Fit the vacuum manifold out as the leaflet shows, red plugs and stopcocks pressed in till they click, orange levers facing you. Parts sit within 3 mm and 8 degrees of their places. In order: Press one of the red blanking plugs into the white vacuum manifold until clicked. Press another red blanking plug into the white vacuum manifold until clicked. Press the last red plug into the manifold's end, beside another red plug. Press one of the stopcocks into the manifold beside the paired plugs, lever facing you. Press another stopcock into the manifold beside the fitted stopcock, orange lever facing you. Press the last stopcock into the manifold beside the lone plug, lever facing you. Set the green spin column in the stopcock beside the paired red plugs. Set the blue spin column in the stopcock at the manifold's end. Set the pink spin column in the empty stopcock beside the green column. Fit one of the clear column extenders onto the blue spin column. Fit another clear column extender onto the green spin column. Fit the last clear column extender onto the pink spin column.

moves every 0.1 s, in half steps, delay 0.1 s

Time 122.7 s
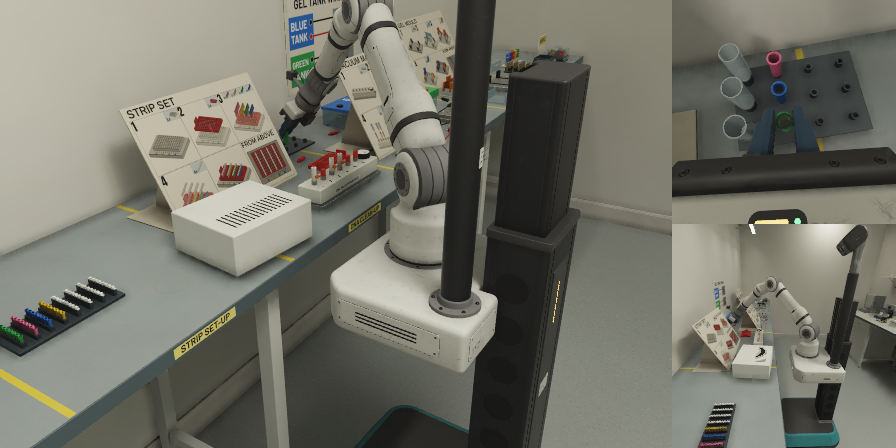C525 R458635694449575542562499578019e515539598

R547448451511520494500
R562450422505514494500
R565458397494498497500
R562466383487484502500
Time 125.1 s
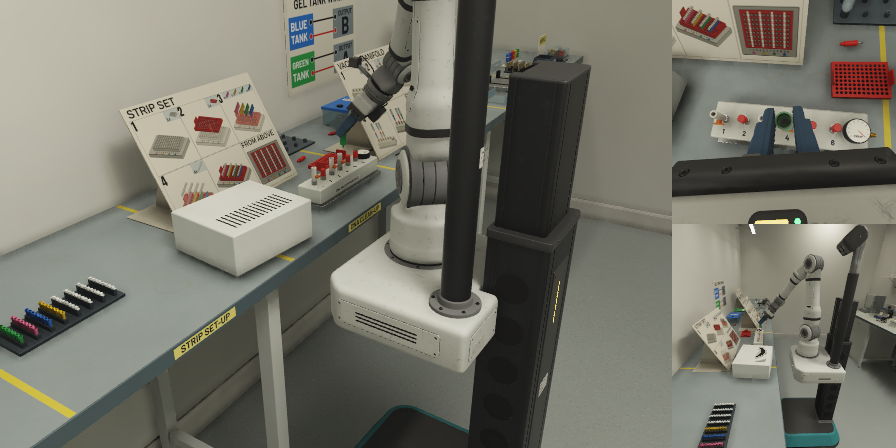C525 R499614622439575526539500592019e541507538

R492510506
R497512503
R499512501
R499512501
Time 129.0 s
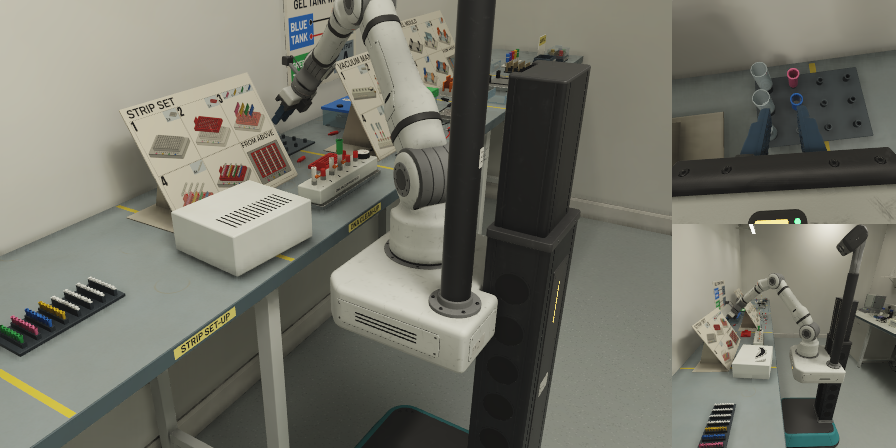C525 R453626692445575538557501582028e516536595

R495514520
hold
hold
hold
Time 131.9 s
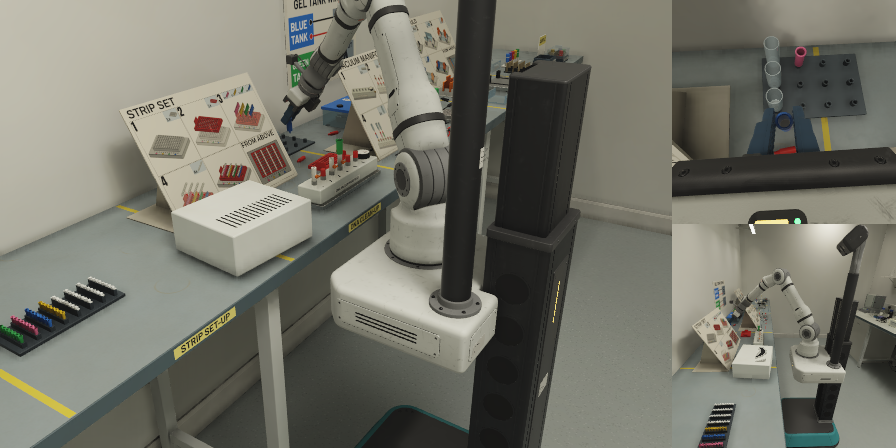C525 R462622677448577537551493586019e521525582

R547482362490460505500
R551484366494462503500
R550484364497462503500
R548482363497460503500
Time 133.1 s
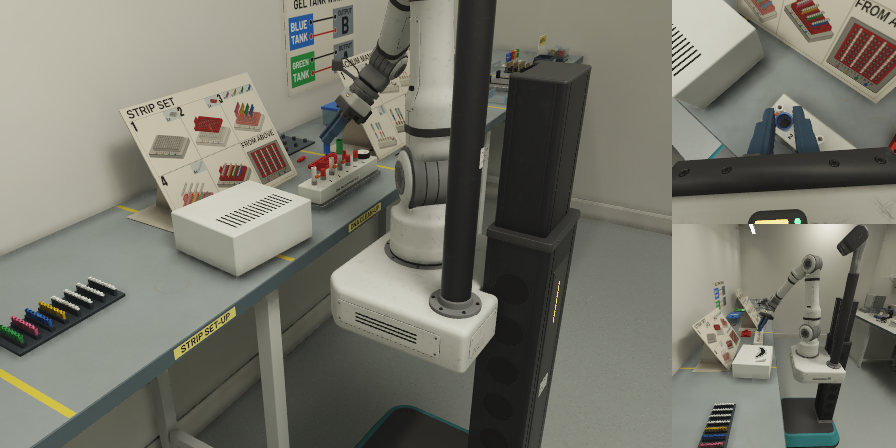C525 R489613601435575487481500598019e540507539

hold
hold
R484502497
R470504494
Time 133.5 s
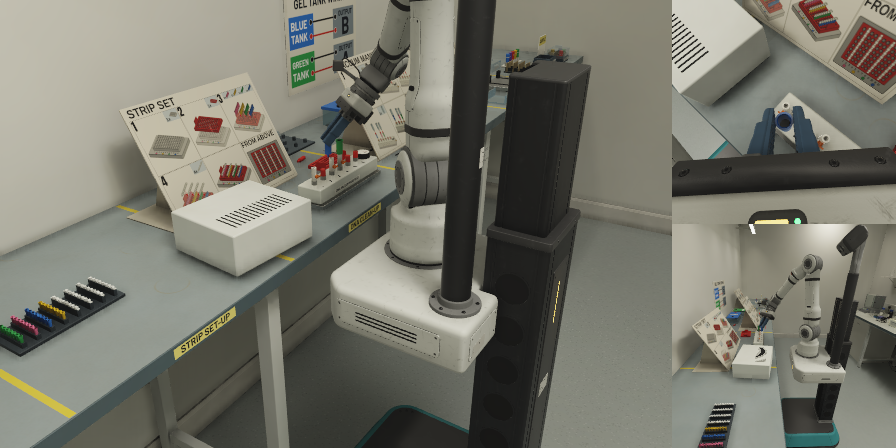C525 R489613600436575486479500598019e540507539

R467508495
R474508496
R481508497
R486510498
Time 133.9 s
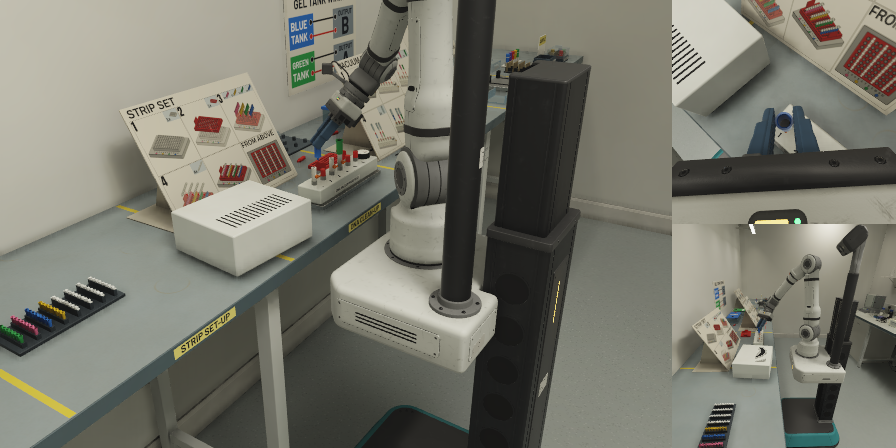C525 R483614599436575486479501598019e539507540

R490512499
R493512499
R497512500
R500512500
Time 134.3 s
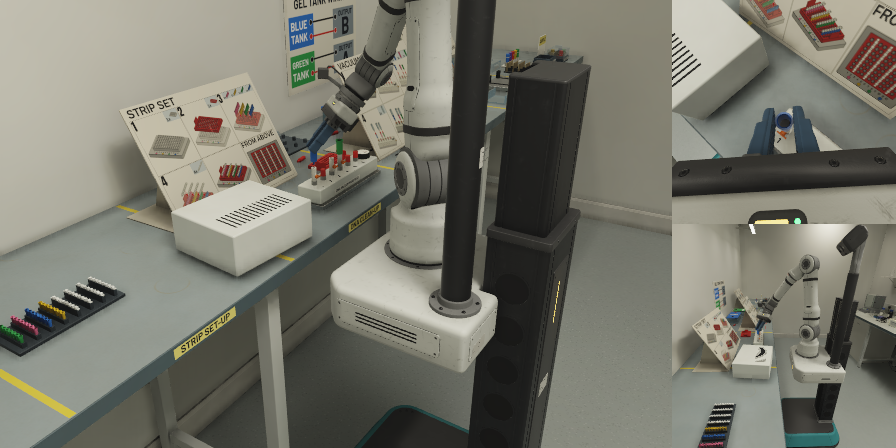C525 R481617598436575486479501598019e538508542

R500512500
R500512500
R500510500
R500508500
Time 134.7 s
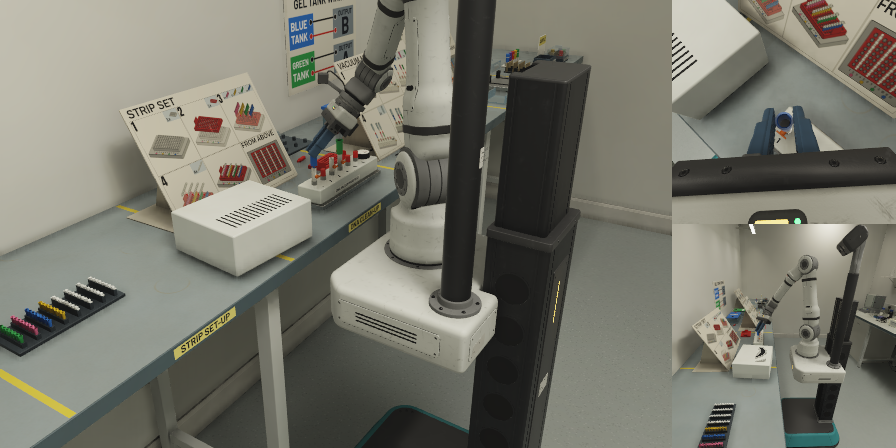C525 R481619598436575486479501598019e537508544

R500510500
hold
hold
hold
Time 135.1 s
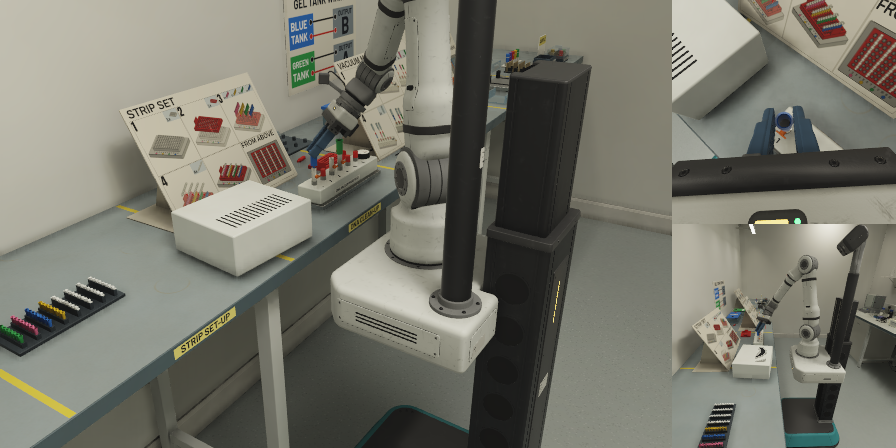C525 R481619598435575486479500598019e537508545

R499500501500500500500
hold
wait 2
R500500500500500500510
hold
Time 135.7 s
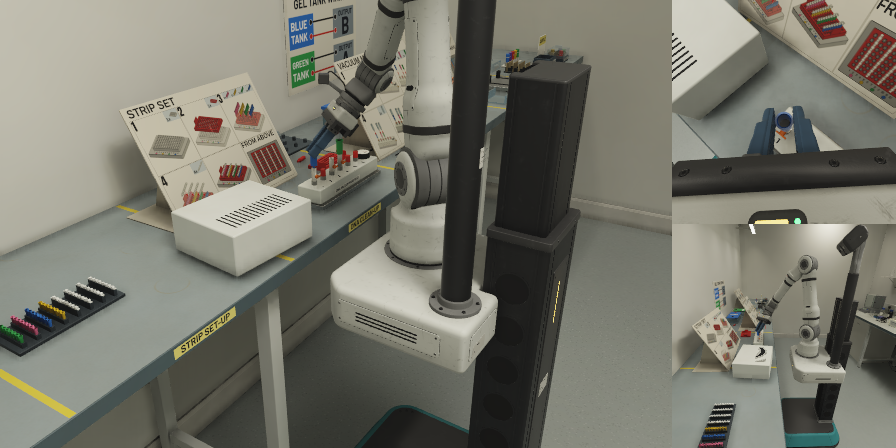C525 R481619598435575486479501598019e537508545

hold
hold
hold
hold
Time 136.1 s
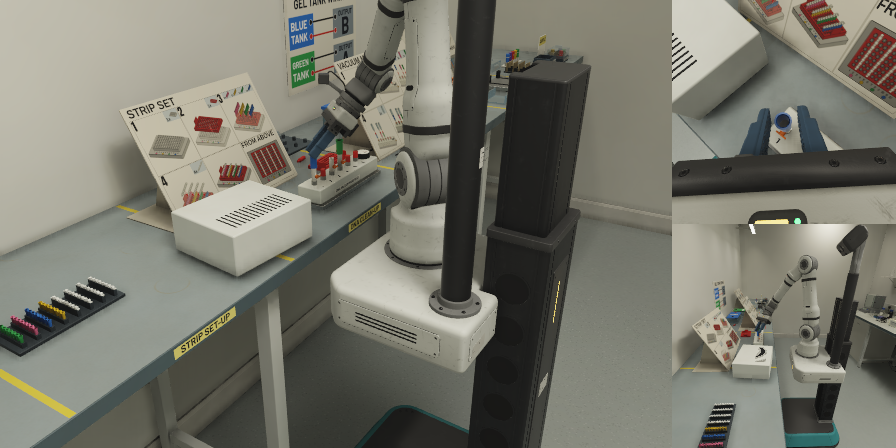C525 R481619598435575486479501598029e537508545

R500488500501500499500
R501474501
R499470510501502499500
R496474523500506497500
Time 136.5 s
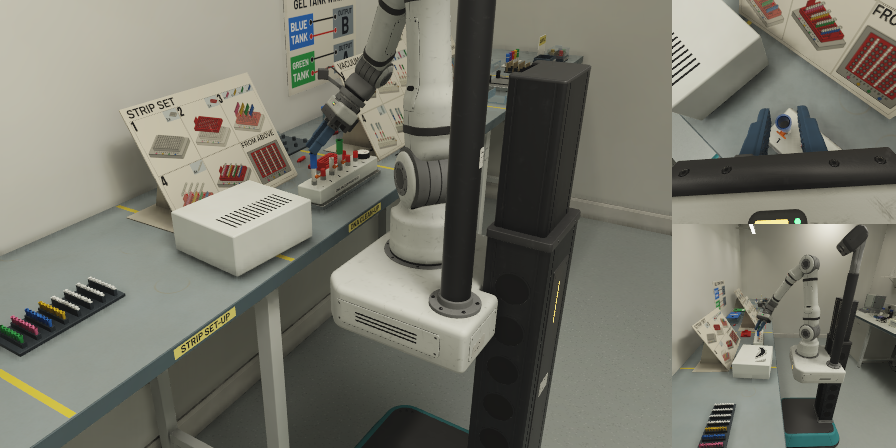C525 R481616599436575487479500598029e537508542

R489484552498512496500
R482490580497518494500
R475500609497524492500
R473504626497530489500
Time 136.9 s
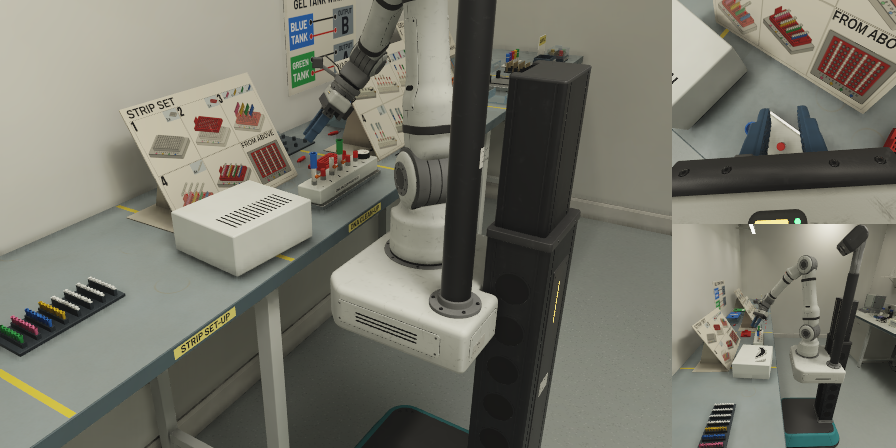C525 R478613612437577492490502599029e536508545

R470508632499532489500
R472512633501532490500
R470514635502532491500
R470514635501532493500
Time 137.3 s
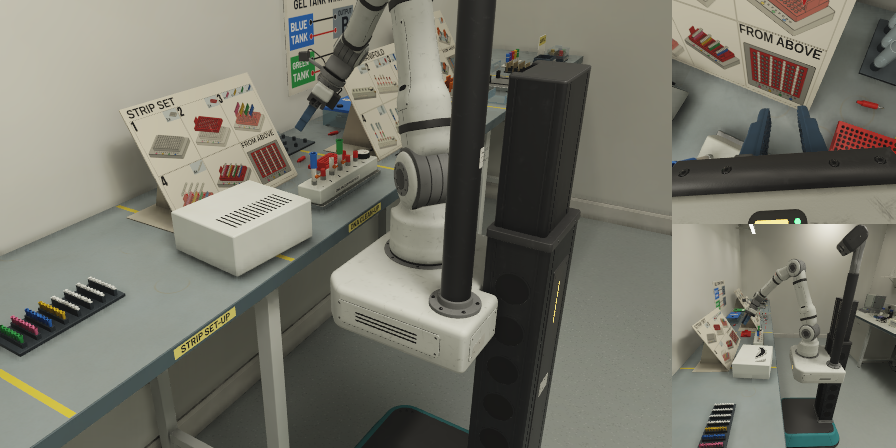C525 R472615640443582504513504599029e531513562

R464514632501532496500
R459516630504532498500
R447518625506530500500
R440522621504530501500
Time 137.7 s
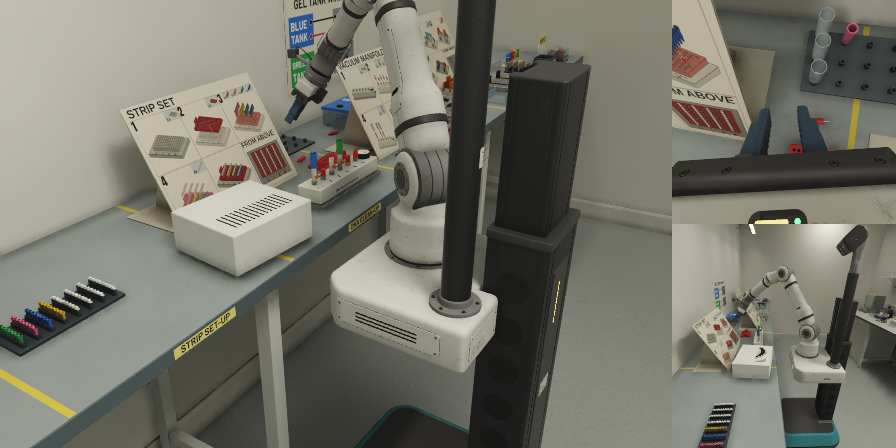C525 R463618667448583517535502594029e524522579

R432524617504530504500
R432526614506528505500
R437532602506526505500
R446536586506522505500
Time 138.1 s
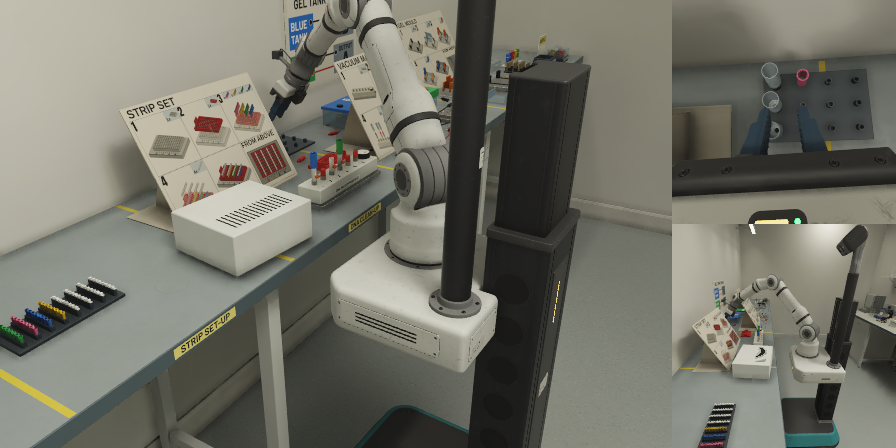C525 R449623692450582530553501585029e514536594

R461532562506516503500
R475524537504510501500
R490512518
hold
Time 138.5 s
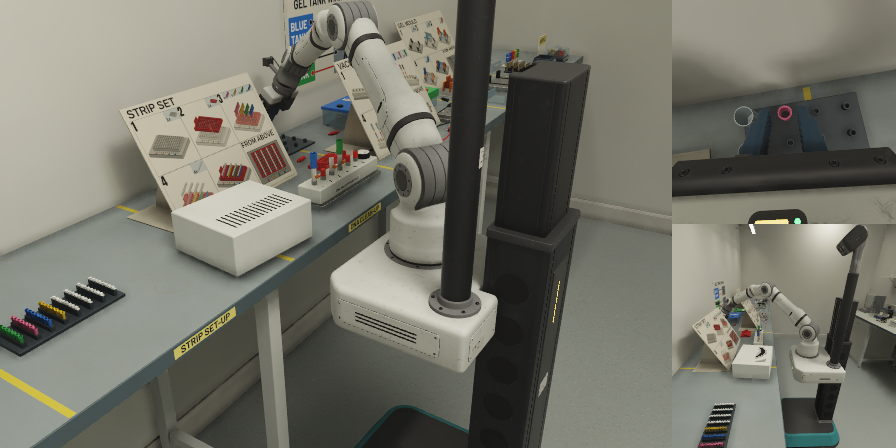C525 R442630703452580537561500579029e507548602

hold
hold
R492508503
R485518508
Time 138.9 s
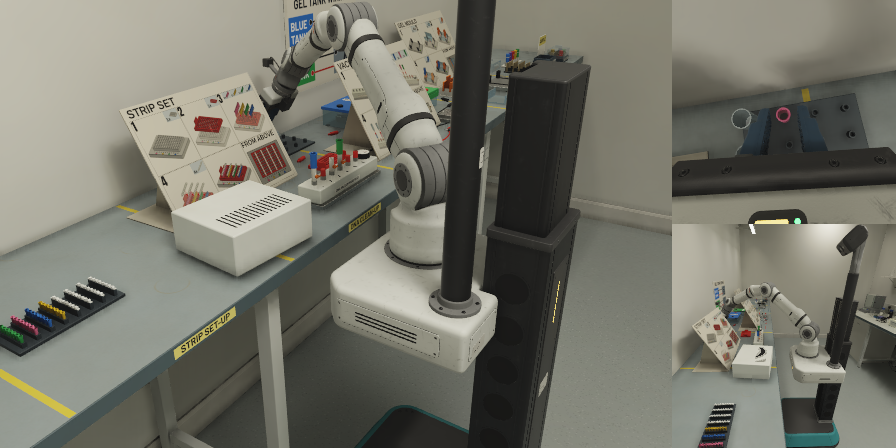C525 R442630703452580537562500579029e507549603

R485534508
R490542505
R494538500
R499526499
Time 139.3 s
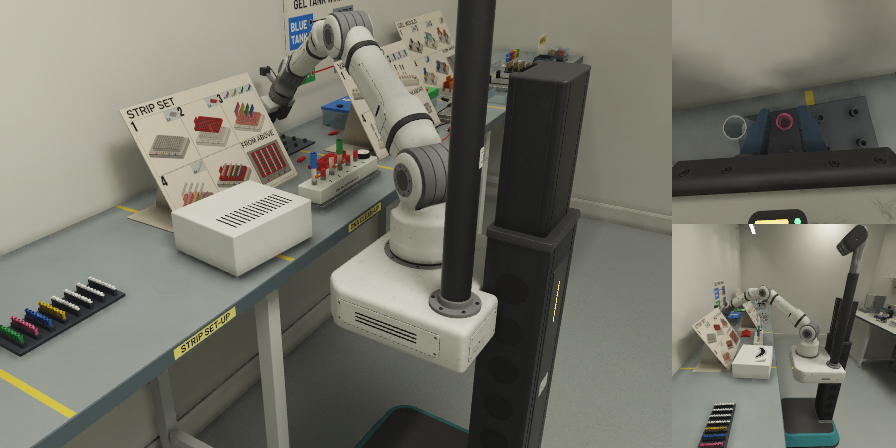C525 R439637705452580537562500579029e505554605

R501514499
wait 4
R500500500500500500487
hold
hold
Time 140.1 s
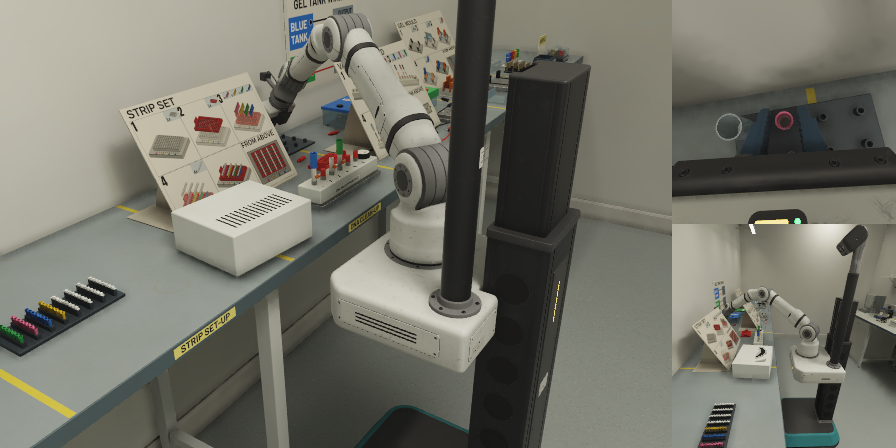C525 R439640705452580537562500579029e504555606

hold
hold
hold
R500496500500500500497
R500482500
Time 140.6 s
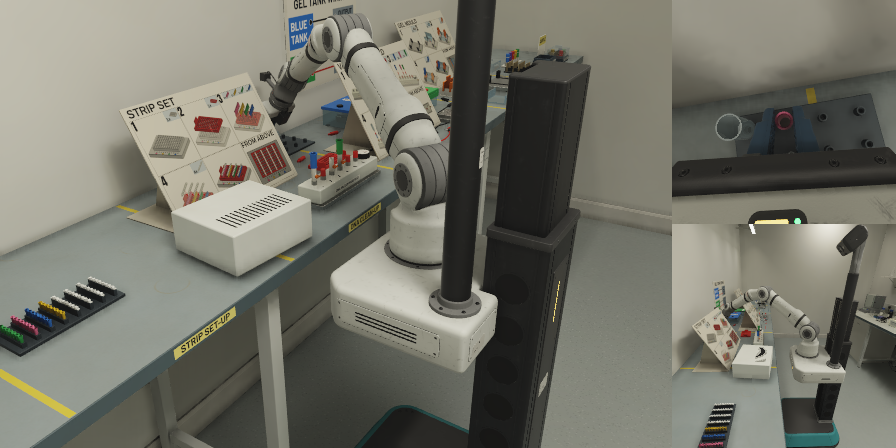C525 R439640705452580537562500579019e504555606

R501466499
R512454492501502501500
R526452483501506501500
R549448463503512503500
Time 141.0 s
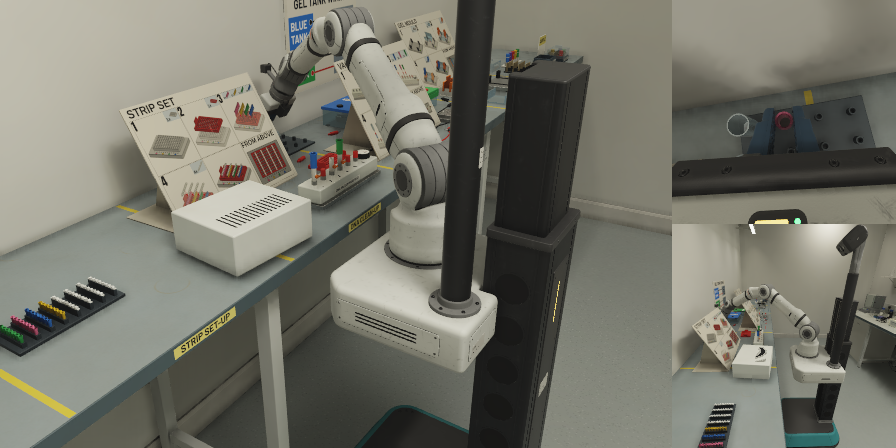C525 R441633704452579538562500578019e506552604

R568448445503516506500
R577452424505520507500
R574462408503524508500
R565474395505530507500
